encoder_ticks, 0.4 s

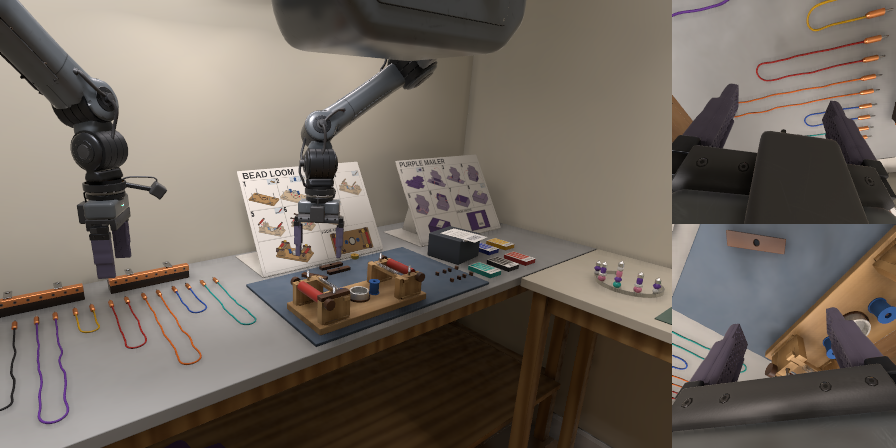R joints 68 24 -116 96 -55 -19 18, 347 -105 111, -6 5 -100, -64 -77 0, 86. L joints 85 51 -130 103 -48 -12 -156, 390 324 160, 0 0 -100, 91 -41 0, 94. Torso joints 776. Base. Camera -459 417 457, 78 -56 -28, -57 -82 2
2822,2325,732,3135,1419,1833,2254,86,3016,2629,570,3216,1507,1914,275,94,776,0,0,2048

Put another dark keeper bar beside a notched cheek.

2789,2303,737,2973,1458,1852,2303,89,3017,2629,570,3216,1507,1914,275,94,776,0,0,2048
